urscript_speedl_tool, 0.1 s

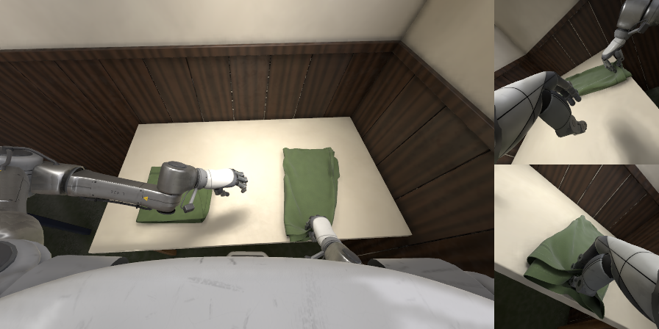R 253 742 166, 1 99 15, 0 -15 99, 0, tips 16 37 133, 25 52 135, 9 53 136, -11 51 131. L -46 599 267, 24 97 7, -92 26 -30, 43, tips 14 -21 134, 25 -80 135, 6 -80 135, -11 -80 131. Base. Camera 762, 0 84 54, 100 0 0

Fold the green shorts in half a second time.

speedl(in_tool([0.000, -0.033, -0.005, -0.02, 0.03, -0.01]), a=5) # right
rq_move(255) # right
set_thumb([0.000, 0.000, 0.000]) # right
set_index([0.000, 0.000, 0.000]) # right
set_middle([0.000, 0.000, 0.000]) # right
set_ring([0.000, 0.000, 0.000]) # right
speedl(in_tool([0.000, 0.000, 0.000, 0.00, 0.00, 0.00]), a=5) # left
rq_move(150) # left
set_thumb([0.000, 0.000, 0.000]) # left
set_index([0.000, 0.000, 0.000]) # left
set_middle([0.000, 0.000, 0.000]) # left
set_ring([0.000, 0.000, 0.000]) # left
set_base([0.000, 0.000, 0.00])
